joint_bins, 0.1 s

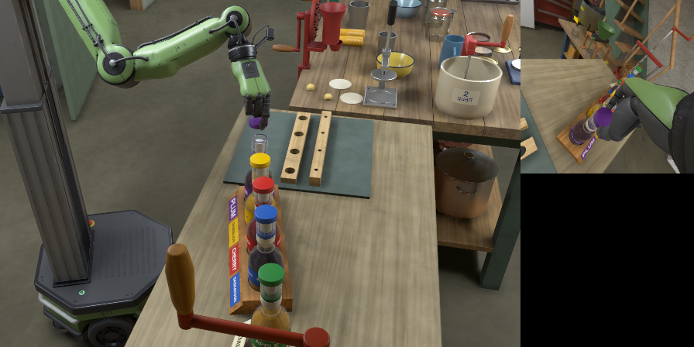R joints 22 37 91 -104 70, 500 -492 267, 0 0 -100, 15 -99 0, 25, tips 15 19 124, 14 74 125, 6 45 63, -10 42 56. Torso joints 869. Base. Camera 306 -1609 941, 14 79 -59, 98 -18 -1

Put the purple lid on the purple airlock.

128 129 124 131 130 26 128 128 128 128 128 128 128 128 128 128 128 128 128 128 128 128
